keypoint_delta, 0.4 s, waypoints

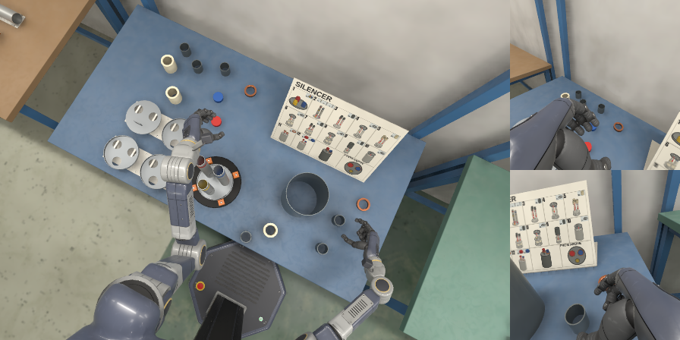R 366 1179 -6, -52 71 47, 67 0 74, 42, tips 15 8 125, 15 86 126, 6 43 75, -10 40 66, -21 39 60. L -112 925 309, 57 77 30, 46 0 -89, 49, tips 15 -15 124, 21 -79 125, 4 -79 126, -13 -79 121, -27 -81 109. Base. Camera 1260, 1 98 18, 100 -1 0

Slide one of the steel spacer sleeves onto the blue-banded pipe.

R468546531504501503499501496t500500500i500500500m500500500r500500500l501500500 L500500500503500496499500504t500500500r500500500l500500500 B500500500
